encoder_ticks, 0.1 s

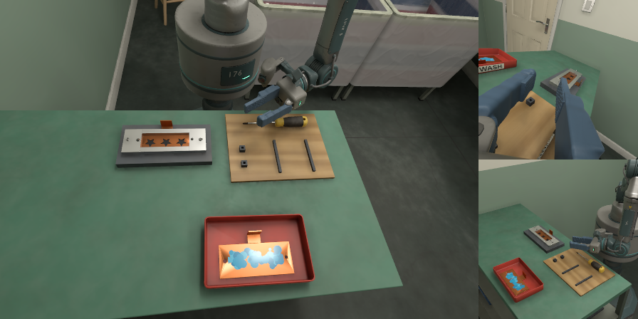R joints -15 47 126 -79 83 -7, 451 -136 114, 8 -99 -15, -100 -9 0, 40. Torso joints 144. Base. Camera 818 -426 604, -41 33 -85, 47 88 11
1876,2582,3477,1152,2990,1963,40,144,0,0,2048

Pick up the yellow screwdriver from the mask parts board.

1824,2600,3367,1320,3027,1888,45,144,0,0,2048
